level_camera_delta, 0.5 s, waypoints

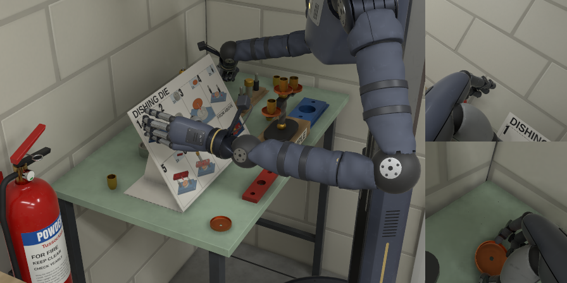R -1 974 2020, -30 95 7, 24 0 97, 32, tips 15 15 124, 15 79 125, 7 44 67, -9 40 60, -21 40 55. L -108 686 1261, -42 18 89, 88 32 35, 96, tips 15 12 123, 21 -106 124, 4 -106 125, -13 -107 122, -28 -104 102. Base. Camera 989, -1 51 86, 100 2 0

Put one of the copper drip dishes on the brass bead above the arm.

R504440471500493500485t500515498i501485498m500501496r499502496l500502496 L500500500 B500500500
